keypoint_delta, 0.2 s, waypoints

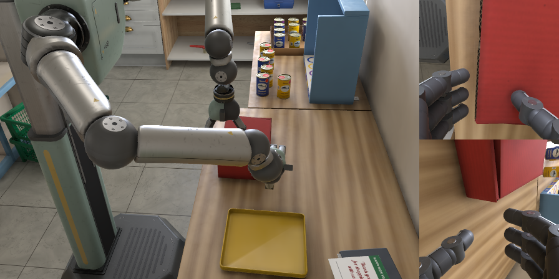R 138 725 871, 19 64 74, 15 -77 63, 34, tips 0 -27 145, 23 25 147, 0 25 146, -23 25 147. L 10 735 1021, -1 100 -1, 99 1 -15, 47, tips 0 34 145, 23 -30 147, 0 -31 147, -23 -31 147. Base. Camera 1642, -3 58 81, 100 5 0

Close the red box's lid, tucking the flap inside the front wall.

R494494468518492504520497495t500500500i500500500m500500500r500500500 L509508501479504503488495501t500497499i500500500m500500500r500500500 B500500500
